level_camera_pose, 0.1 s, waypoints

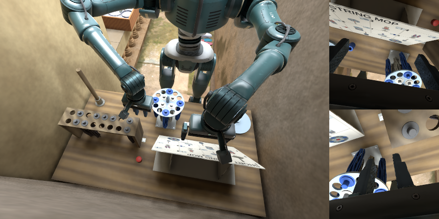R -93 591 309, 1 100 1, -97 1 23, 29. L 128 468 153, 1 100 0, -99 1 14, 110. Base. Camera 841, 1 87 49, 100 -2 0
R477648327501600501403501523029 L532617288501600500401501514110 B500500500

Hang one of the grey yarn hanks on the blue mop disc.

R467650324501600501405500532029 L532617288500600500401500515110
